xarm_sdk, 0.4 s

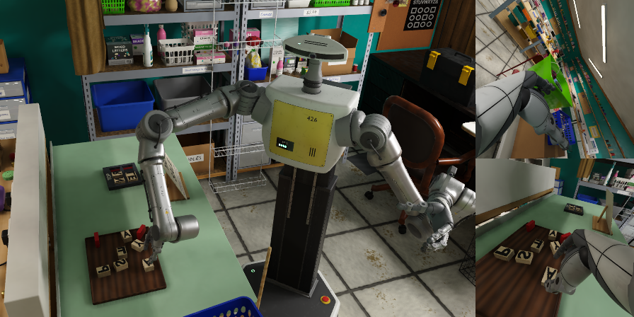R 579 -341 68, 31 -28 -91, -67 -74 0, 33, tips 13 17 134, 16 84 136, 7 47 80, -11 44 71. L 485 440 467, 74 -67 12, -67 -70 24, 104, tips 9 10 133, 25 -112 135, 6 -113 135, -11 -113 131. Base. Camera 1507 389 1199, -77 -35 -53, -44 90 6
right.set_servo_cartesian([579.0, -341.1, 67.6, 179.9, -24.5, -42.1])
right.set_gripper_position(269)
right.move_thumb(13.1, 16.8, 133.8)
right.move_index(16.2, 84.4, 135.5)
right.move_middle(6.9, 47.2, 80.2)
right.move_ring(-10.8, 43.7, 70.8)
left.set_servo_cartesian([484.5, 439.7, 467.0, 64.1, -74.2, 73.0])
left.set_gripper_position(850)
left.move_thumb(8.8, 9.9, 133.1)
left.move_index(24.9, -112.5, 134.8)
left.move_middle(6.5, -112.5, 135.3)
left.move_ring(-11.4, -113.3, 131.3)
base.move(0.0, 0.0, 0.0)

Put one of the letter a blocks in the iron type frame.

right.set_servo_cartesian([580.9, -339.7, 63.7, 180.0, -25.0, -40.7])
right.move_thumb(12.8, 16.3, 133.8)
right.move_index(16.2, 84.0, 135.5)
right.move_middle(6.9, 47.2, 80.3)
right.move_ring(-10.8, 43.8, 70.8)
left.set_servo_cartesian([484.3, 439.1, 467.3, 63.9, -74.3, 73.2])
base.move(-0.1, 0.0, 0.0)
